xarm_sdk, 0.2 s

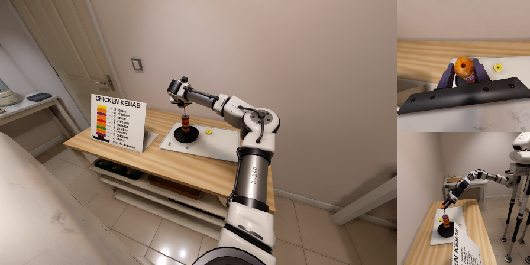R 821 479 255, 67 36 -65, 47 -88 0, 43. Base. Camera 244 43 608, 67 39 -63, 50 -86 0
arm.set_servo_cartesian([821.2, 478.7, 255.0, 179.7, -49.6, 28.2])
arm.set_gripper_position(335)
base.move(0.0, 0.0, 0.0)

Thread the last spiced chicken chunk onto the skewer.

arm.set_servo_cartesian([821.2, 478.7, 229.0, 179.7, -49.7, 28.2])
arm.set_gripper_position(308)
